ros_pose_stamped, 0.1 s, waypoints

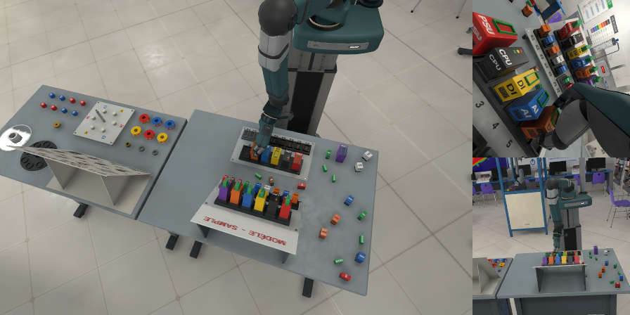R 399 -217 70, -3 -35 -94, 99 -13 2, 31, tips 12 15 124, 14 77 125, 7 45 63. Base. Camera 1026 -186 1044, -51 -10 -86, -11 99 -5
pose: {position: {x: 0.3987, y: -0.2174, z: 0.0701}, orientation: {x: 0.740, y: 0.648, z: -0.129, w: 0.125}}
gripper: {position: 0.0314}
thumb: {thumb_x: 0.0119, thumb_y: 0.0147, thumb_z: 0.1239}
index: {index_x: 0.0137, index_y: 0.0770, index_z: 0.1252}
middle: {middle_x: 0.0066, middle_y: 0.0453, middle_z: 0.0631}
base: {forward: 0.0000, left: 0.0000, turn_left: 0.000}

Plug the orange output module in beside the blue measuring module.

pose: {position: {x: 0.3990, y: -0.2152, z: 0.0547}, orientation: {x: 0.740, y: 0.649, z: -0.130, w: 0.122}}
gripper: {position: 0.0170}
thumb: {thumb_x: 0.0171, thumb_y: 0.0482, thumb_z: 0.1152}
index: {index_x: 0.0196, index_y: 0.0449, index_z: 0.1154}
middle: {middle_x: 0.0066, middle_y: 0.0451, middle_z: 0.0634}
base: {forward: 0.0001, left: 0.0000, turn_left: 0.000}
